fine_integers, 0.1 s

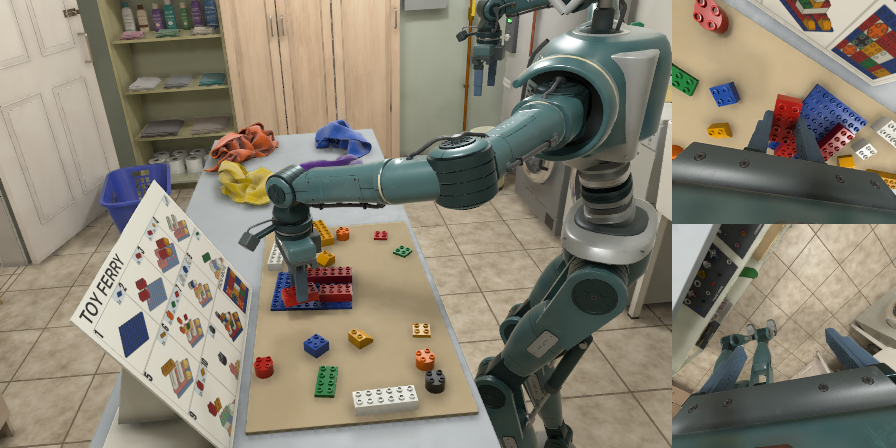R 346 -333 249, 0 0 -100, 0 -100 0, 110. L 403 541 75, 1 -1 -100, 78 -63 1, 31. Base. Camera -108 1189 644, 48 -74 -47, -85 -52 -5
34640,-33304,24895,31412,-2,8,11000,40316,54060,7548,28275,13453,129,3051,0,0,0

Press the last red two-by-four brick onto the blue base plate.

34632,-33302,24896,31415,-2,9,11000,41603,51978,7601,29289,11068,107,2039,-6,9,0
